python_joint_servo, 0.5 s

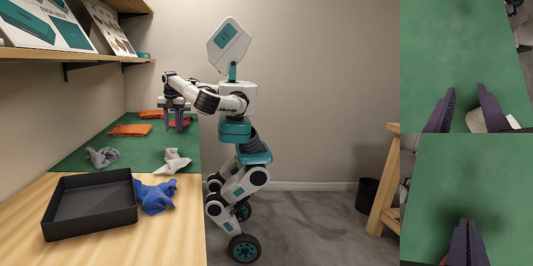R joints 97 18 -89 106 -83 92 -15, 379 -22 33, -1 0 -100, 98 22 -1, 2. L joints 110 63 -90 117 -70 97 -37, 380 255 112, 0 -10 -99, -100 4 0, 39. Torso joints 224. Base. Camera 172 1336 443, 6 -95 -31, -100 -7 2
right.servo_j([1.685, 0.321, -1.552, 1.845, -1.444, 1.598, -0.264])
right.gripper.move(0.002)
left.servo_j([1.923, 1.107, -1.572, 2.034, -1.224, 1.696, -0.648])
left.gripper.move(0.039)
torso.move(0.224)
base.move(0.000, 0.000, 0.000)

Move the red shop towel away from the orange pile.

right.servo_j([1.662, 0.229, -1.575, 1.778, -1.484, 1.566, -0.200])
right.gripper.move(0.000)
